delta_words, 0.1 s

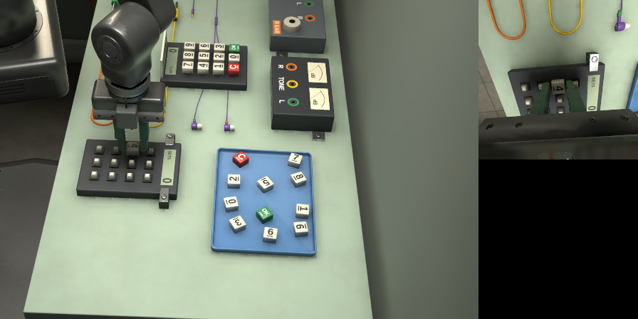R -132 911 855, 0 100 0, 100 0 -1, 26. Camera 954, 4 74 67, 100 -5 0

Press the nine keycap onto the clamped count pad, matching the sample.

R up 1 near 1
